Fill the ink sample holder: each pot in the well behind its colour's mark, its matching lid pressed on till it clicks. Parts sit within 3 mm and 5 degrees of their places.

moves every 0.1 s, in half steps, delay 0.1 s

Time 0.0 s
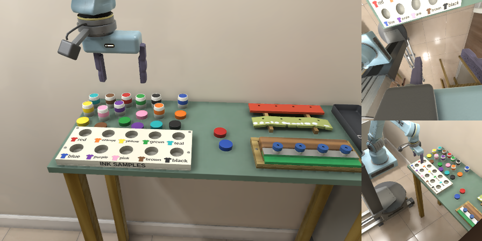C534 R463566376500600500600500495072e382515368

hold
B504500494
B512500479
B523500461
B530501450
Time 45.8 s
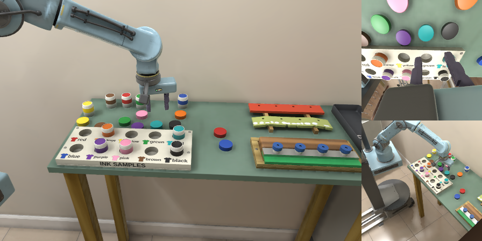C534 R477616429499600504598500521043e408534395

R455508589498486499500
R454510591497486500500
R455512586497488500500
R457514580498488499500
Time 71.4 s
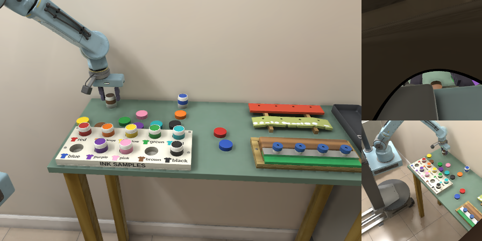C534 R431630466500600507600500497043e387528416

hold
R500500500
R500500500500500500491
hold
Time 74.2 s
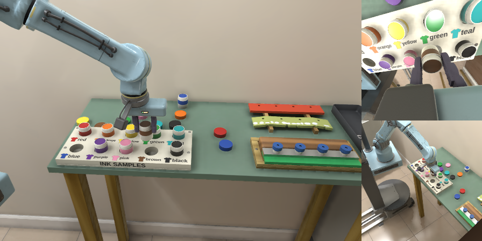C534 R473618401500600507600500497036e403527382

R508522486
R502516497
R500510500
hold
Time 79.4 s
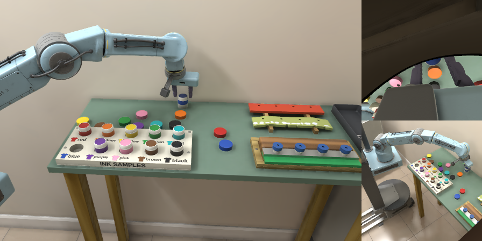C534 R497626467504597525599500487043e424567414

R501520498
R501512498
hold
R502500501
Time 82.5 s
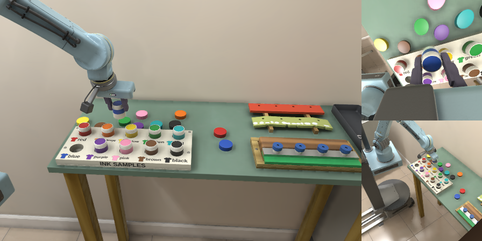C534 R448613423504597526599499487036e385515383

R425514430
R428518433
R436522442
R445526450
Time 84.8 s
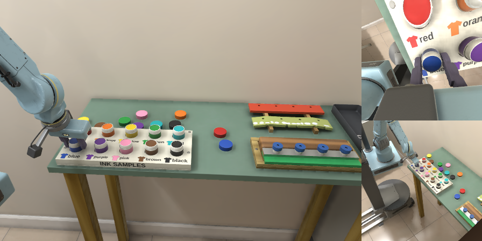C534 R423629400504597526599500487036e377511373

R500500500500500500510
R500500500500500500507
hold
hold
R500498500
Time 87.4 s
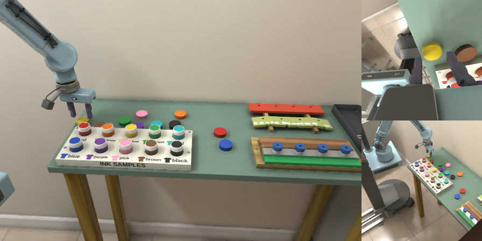C534 R413629438500600500599500487046e376516401

R501510498
R501520498
R501528498
R500526500
R500518500
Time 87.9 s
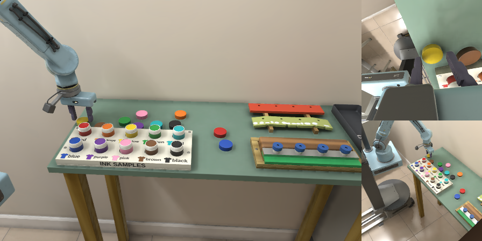C534 R414633438500600500599500487046e379517402

R500508500
R502502501
hold
R500500500500500500492
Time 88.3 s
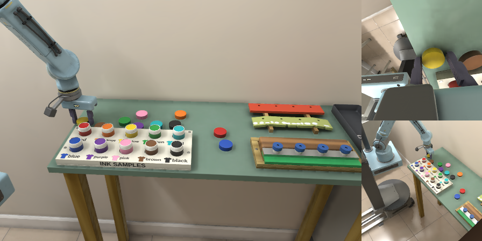C534 R414636438500600500599500487046e380518404

hold
hold
hold
R503500500500500500495
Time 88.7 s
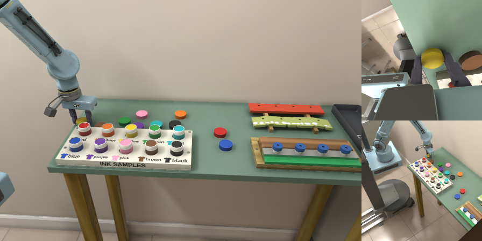C534 R414636438500600500599500486040e380518404

hold
R504486498
R512464494
R528448486
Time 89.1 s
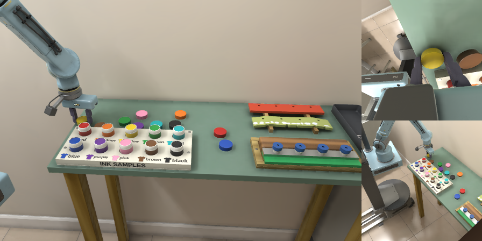C534 R415633438500600500599500487040e380518403

R545444477
R563448470
R575454464
R583462460
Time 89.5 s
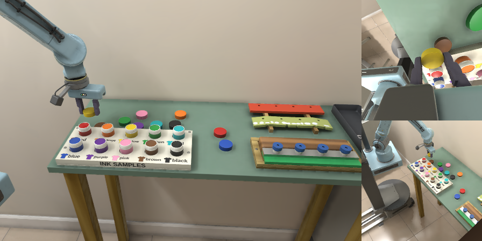C534 R426622432500600500599500487040e378515396

R587470458
R590480458
R586492460
R579502462
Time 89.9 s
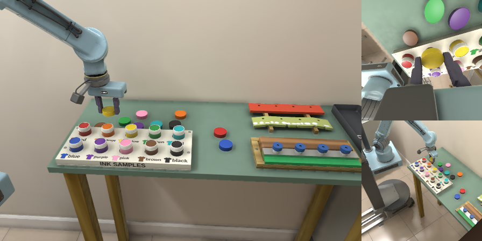C534 R444616423499600500599501487040e384517392

R568510466
R550514478
R534518485
R516516492
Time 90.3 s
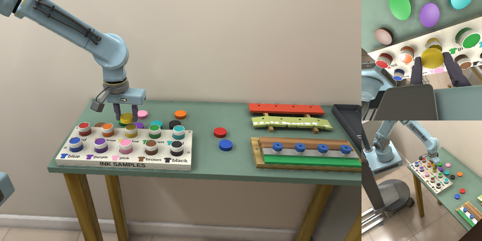C534 R457618417499600500599501487040e394522390

R505512496
hold
hold
R500500500
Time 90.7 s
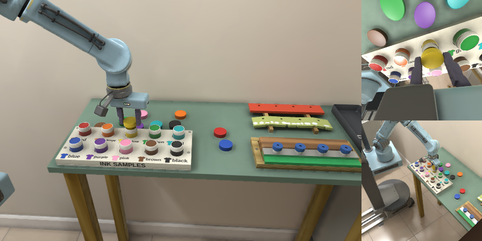C534 R459620416500600500599500487040e396523391

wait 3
R500508500
R500516500
R500518500
R500516500
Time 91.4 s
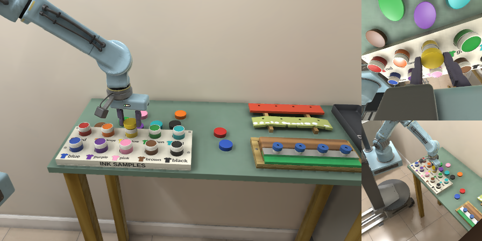C534 R459622416499600500599501487040e397524391

R500514500
R500512500
hold
hold
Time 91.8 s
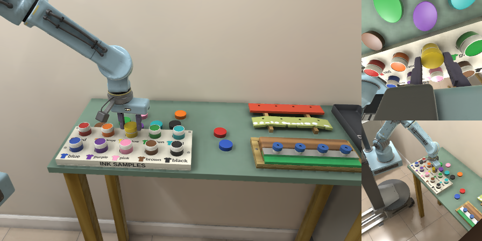C534 R459625416500600500599501487040e398525391

hold
R500500500500500500510
R500500500500500500506
hold
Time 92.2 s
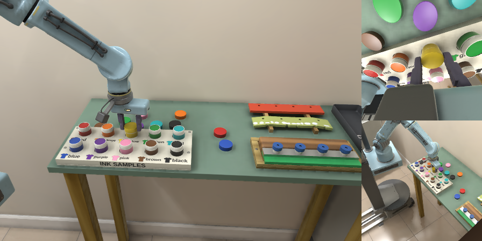C534 R459625416500600500599500487043e398525391

hold
R500498500
R500482500
R500466500
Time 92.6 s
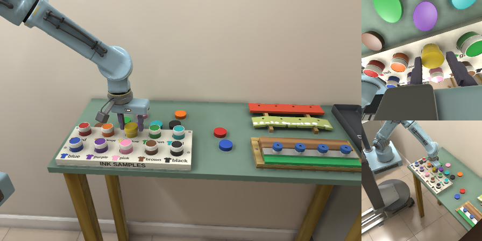C534 R459625416499600500599501486046e398525391

R518472499
R538492496500500500479
R534506495
R515512496
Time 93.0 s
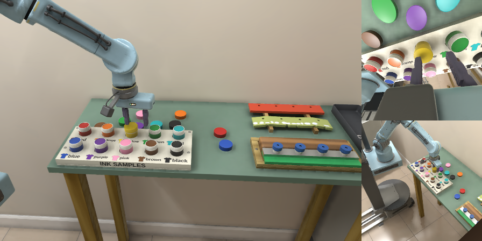C534 R464621415500600500599500486042e399525391

R506518499
R503524500
R500528500
R500536500
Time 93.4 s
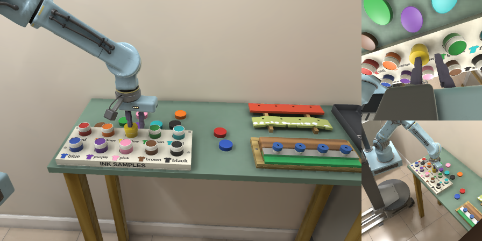C534 R465623415500600500599500486025e401527391

hold
R500538500
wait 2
R500518500
R500498500
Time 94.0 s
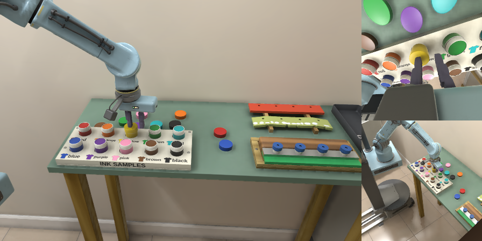C534 R465623415500600500599500486025e401527391

R499478502
R497462508500500497521
R493472520
R490494533500500500500
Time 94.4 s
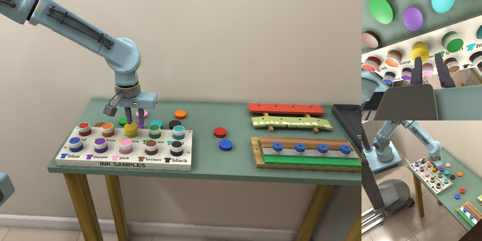C534 R464618416500600500599500486032e398525391

R487516548
R483528555
R484538554
R488542539
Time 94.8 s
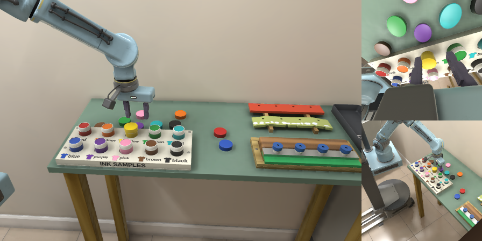C534 R462621425500600500599500486046e399526395

R494538521
R497530510
R499518502
R500506500
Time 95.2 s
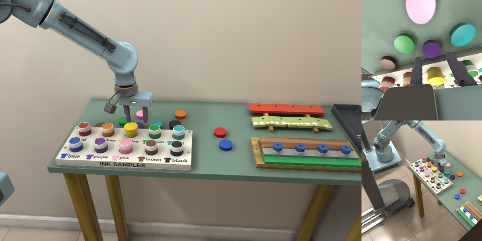C534 R460629431500600500599500487046e401530400

R500500500
hold
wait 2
R500510500
R500522500
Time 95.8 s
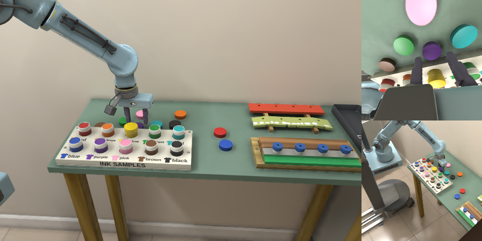C534 R460629431500600500599500486046e401530400

R500530500
R500528500
R502518501
R502508501
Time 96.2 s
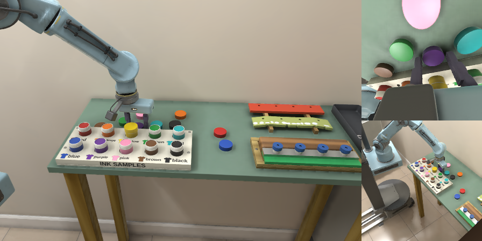C534 R460635431500600500599500487046e404532401

hold
hold
R501500498500500500492
hold
